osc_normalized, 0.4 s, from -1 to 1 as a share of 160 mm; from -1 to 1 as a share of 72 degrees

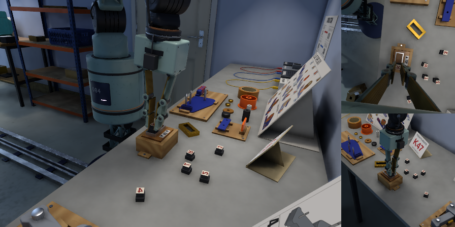R 416 481 921, 0 -10 -100, 1 100 -10, 17. Camera 934 782 1217, -82 -39 -41, -45 89 4

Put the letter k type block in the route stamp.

[0.015, -0.023, -0.048, 0.067, 0.000, 0.001, 1.00]
